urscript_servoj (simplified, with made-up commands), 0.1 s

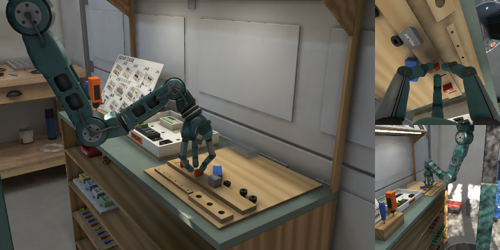R joints 21 15 105 -24 -87 -147, 458 -194 899, 0 0 -100, -50 86 0, 21, tips 0 -19 152, 17 10 153, -16 9 152. Torso joints 715. Base. Camera -148 -1057 1389, 52 79 -32, 83 -56 -1
servoj([0.3687, 0.2653, 1.8273, -0.4171, -1.5179, -2.5718])
rq_move(218)
set_thumb([0.000, -0.019, 0.152])
set_index([0.017, 0.010, 0.153])
set_middle([-0.016, 0.009, 0.152])
set_torso([0.715])
set_base([0.000, 0.000, 0.0000])

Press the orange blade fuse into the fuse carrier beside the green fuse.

servoj([0.3686, 0.2513, 1.7988, -0.4189, -1.4773, -2.5538])
rq_move(234)
set_thumb([0.000, -0.014, 0.152])
set_index([0.012, 0.007, 0.152])
set_middle([-0.014, 0.008, 0.152])
set_base([0.000, 0.000, 0.0002])
